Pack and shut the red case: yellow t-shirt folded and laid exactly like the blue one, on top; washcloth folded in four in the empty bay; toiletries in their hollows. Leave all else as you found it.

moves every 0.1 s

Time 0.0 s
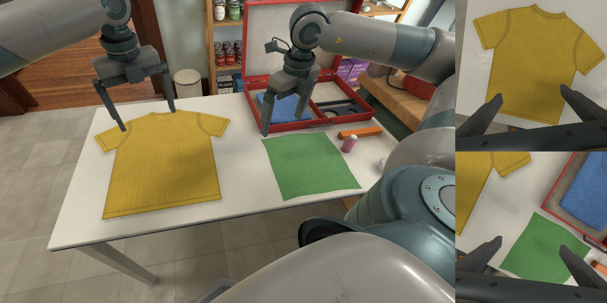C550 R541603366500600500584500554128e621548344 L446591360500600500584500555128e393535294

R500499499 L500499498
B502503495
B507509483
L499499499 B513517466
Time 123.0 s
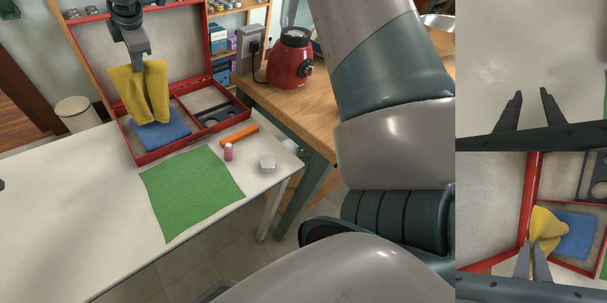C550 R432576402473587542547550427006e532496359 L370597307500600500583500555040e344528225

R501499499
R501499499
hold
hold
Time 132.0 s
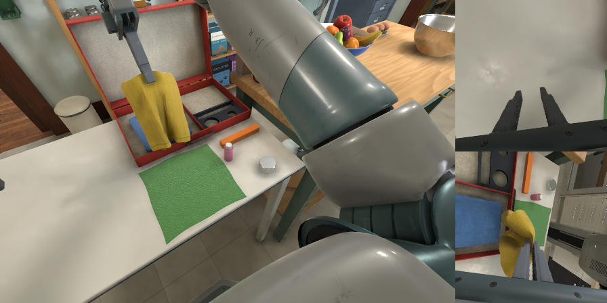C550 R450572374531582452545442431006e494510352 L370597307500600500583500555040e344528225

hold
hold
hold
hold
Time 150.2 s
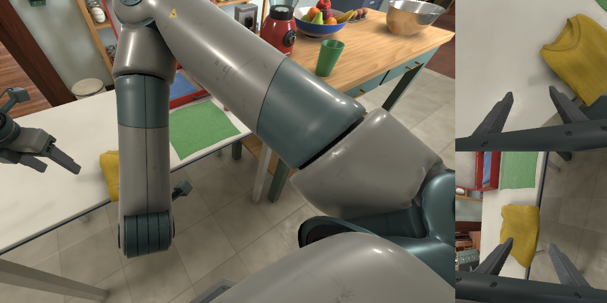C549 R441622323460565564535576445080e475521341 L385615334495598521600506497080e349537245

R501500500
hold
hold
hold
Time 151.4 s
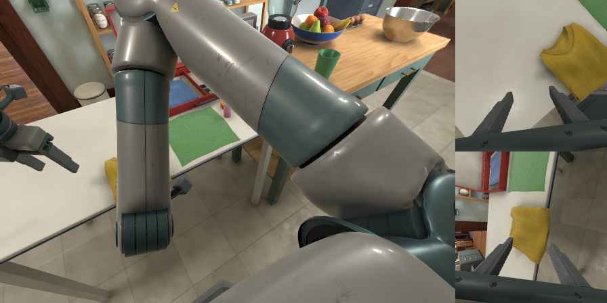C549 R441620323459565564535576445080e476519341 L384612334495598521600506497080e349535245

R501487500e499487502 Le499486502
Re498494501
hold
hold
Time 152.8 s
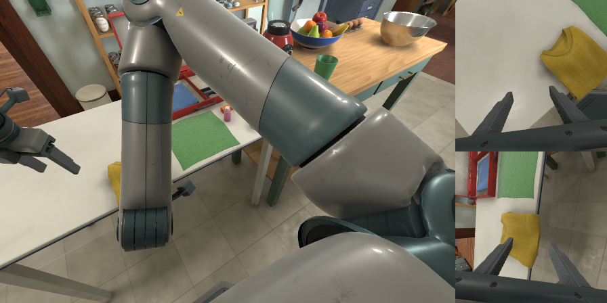C549 R447628322470575559538566435080e477521344 L384614334495598521600506497080e349536245

R533523488485510489500e514501514
R536524484482511488500e517502515
R539523479480513487500e519502517
R541522472477515487500e522502519
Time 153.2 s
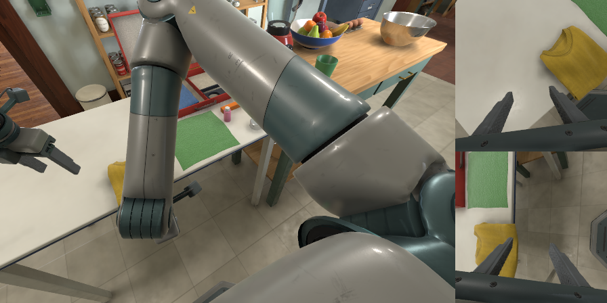C549 R458636316487588546536547420080e482522348 L384615334495598521600506497080e349536245

R542520465474517487500e524503519
R541516457471518487500e526503519
R538511450469520488500e528504521
R532504443467522489500e530505522
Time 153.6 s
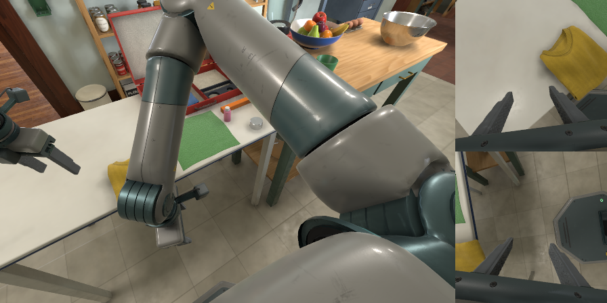C549 R471641303507598517523515404080e489523353 L384614334495598521600506497080e349536245

R525497437465525491500e532506522
R516489433463528493500e534507521
R504479431462530495500e536507522
R490470432461533497500e538508522
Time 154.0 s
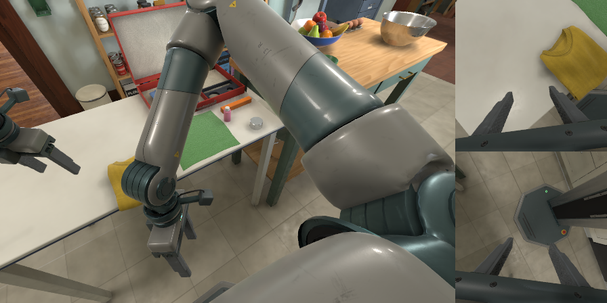C550 R475638282513596475493476403080e498524359 L384614334495598521600506497080e349536245

R475460437460536499500e541511522
R460453446461539501500e541512521
R446445460462542503500e543512520
R435441475463544505500e543513519
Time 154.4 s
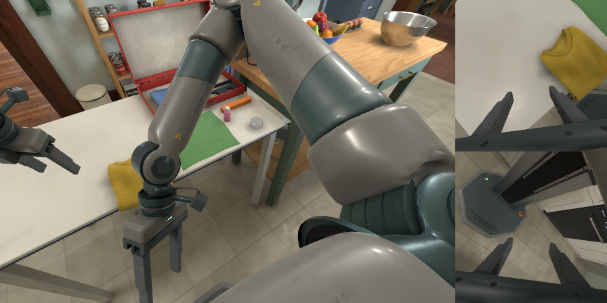C550 R463623266493577437457440432080e509526365 L384614334495598521600506497080e349536245

R430442487465544506500e539517517
R431449495469541507500e528520513
R437459499473538507500
R442468504477536507500
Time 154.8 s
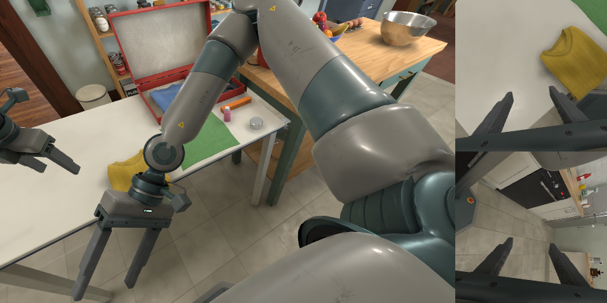C550 R441608264457552426442421478080e518529368 L384614334495598521600506497080e349536245

R446476511480535506500e502523505
R450483520483535504500e501525504
R455490529486536503500e500525504
R461498539489536501500e501525503
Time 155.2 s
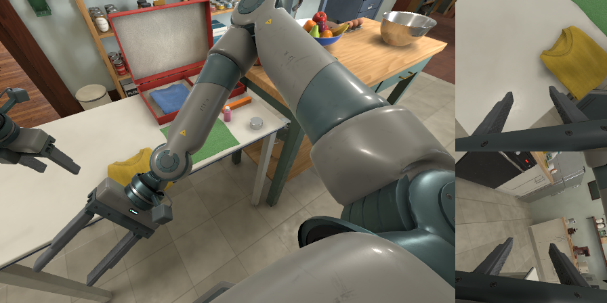C550 R425602270429536440445418516080e518535369 L384614334495598521600506497080e349536245

R467506546492536499500
R474513553494536497500
R482519556497536496500
R491523559499535495500e498518501
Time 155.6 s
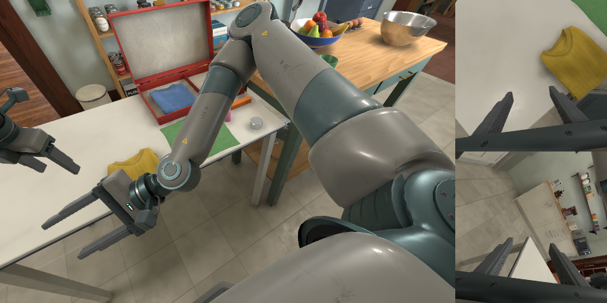C550 R417606287412536469454422541080e517541370 L384614334495598521600506497080e349536245

R499527559501533493500e499518501
R507529560503532491500e500519500
R514531558505530490500e498517499
R521532555506529489500
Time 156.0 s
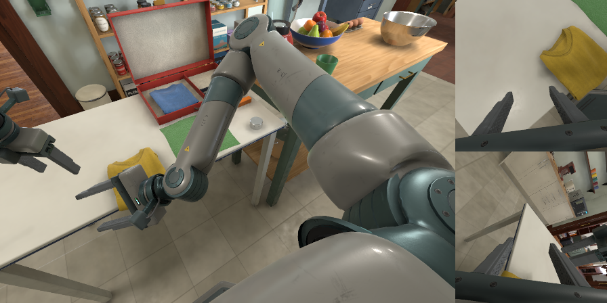C550 R419616306410544501463424554080e517547370 L384614334495598521600506497080e349536245

R527530552507527489500
R531529548508525488500
R534526544509523488500
R536523540509520487500
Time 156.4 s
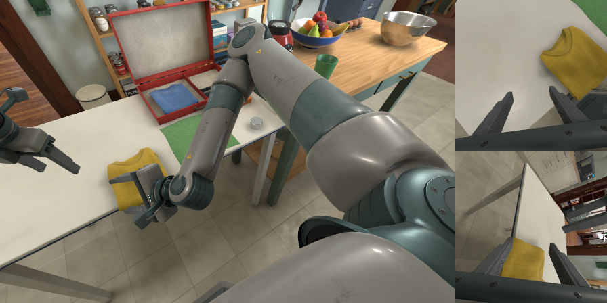C550 R427624319419553525468424557080e516551370 L384614334495598521600506497080e349536245

R537521535509518488500
R536517531508516488500
R535514527508515489500e500511500
R532511524508513490500
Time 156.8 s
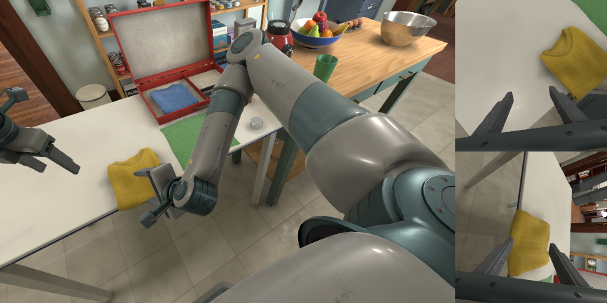C550 R439631331434560545468423556080e516554370 L384614334495598521600506497080e349536245

R530509520507511491500
R526507517506509492500
R522505514505508493500
R518503510504506494500
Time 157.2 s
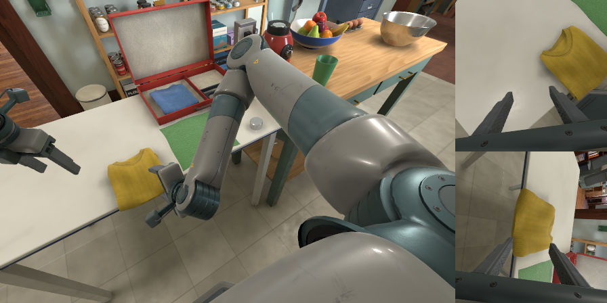C550 R447633336443562554467423554080e516557370 L384615334495598521600506497080e349536245

R514502507504505496500
R510501504
hold
hold
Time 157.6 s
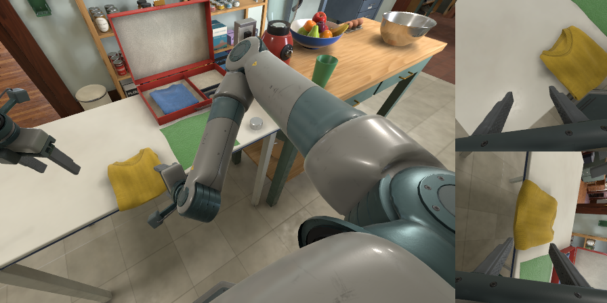C550 R450634338448562559467422553080e515558369 L384615334495598521600506497080e349536245

R501499500500500499500
hold
hold
hold
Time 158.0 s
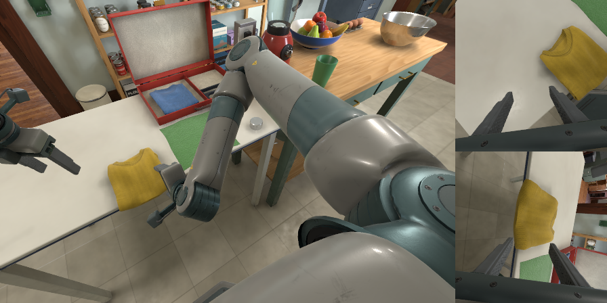C550 R450634338448563558466422553080e515557369 L384615334495598521600506497080e349536245

L507500496501506505500
L513502492503511510500
L519504490504516515500
R501499499500501500500 L521505489504517516500
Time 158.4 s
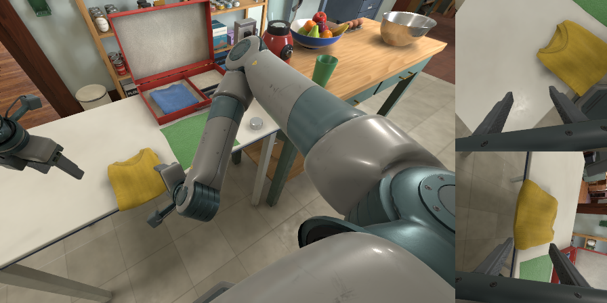C550 R450634338448563558466422553080e515557369 L387615332489596524598514488080e350536245

L522506489504518517500
R501500499500501500503 L522508489504518516503
L522510490504518517500
L523511490504518517500
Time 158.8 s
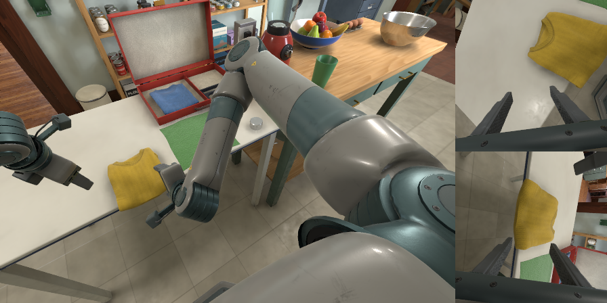C550 R450634338449563559466423554083e514558369 L394619329475591533588535469083e351535249

L524511490504518517500e509502520
L525512490504518516500e511504522
R501500499501501500500 L525513490504518516500e514506525
L525514490504518516500
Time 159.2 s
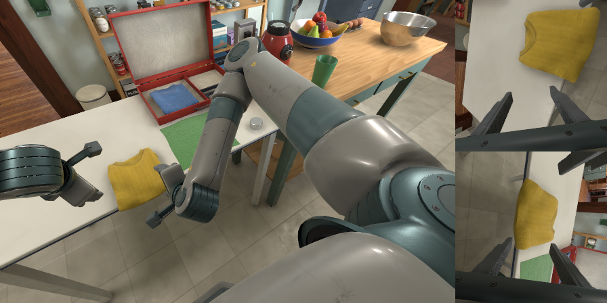C550 R450634338449563559466422553083e514558369 L401622326468585542575550456083e355536256

L525514490504518516500
R501500500500500500503 L526514491504518516503
R501501499500500500500 L529516491506517514500
R501502499 L532518491507515511500
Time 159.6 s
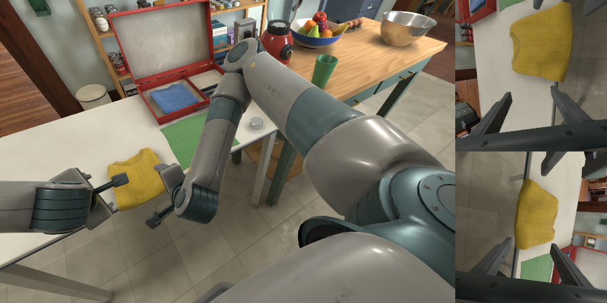C550 R450635338450563560467422553086e514558369 L410627323463576554553565446086e360541265

R501504499 L534521490508513509500
R501506499500500500504 L534522491509513507504
R502507499 L530523492509513507500
R502509499 L524522494509512507500e516534517
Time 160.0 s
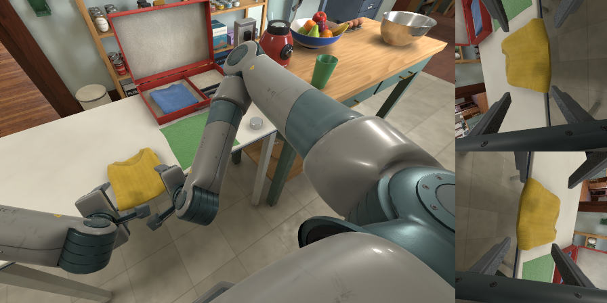C550 R450637338450563560467422553090e514560369 L420635320465567566539574445090e366552273

R501510499 L515521496507509505500e512526511
R500513500 L507519499e506519504
R499514502 L501516501e500516497
R497515504 L498515503e496515493
